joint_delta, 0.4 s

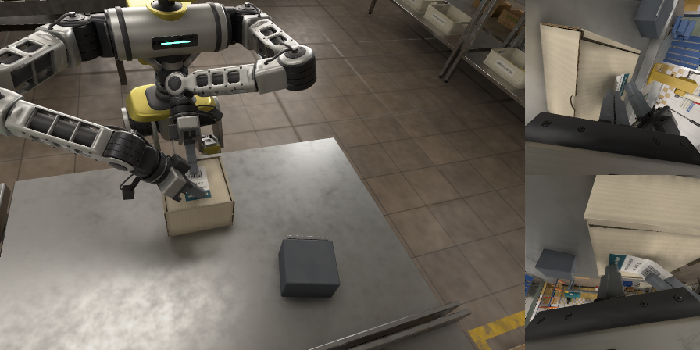R joints 98 42 -104 101 -63 45 -56, 465 -44 120, 7 64 -77, -97 -14 -20, 0. L joints 98 5 -106 125 -139 96 27, 395 -38 123, 78 -9 -62, 61 -7 79, 0. Torso joints 430. Base. Camera 940 -164 745, -57 34 -75, 39 91 12

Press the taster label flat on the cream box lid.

R492498498497497494496500 L499501500499499499499515 B500500500
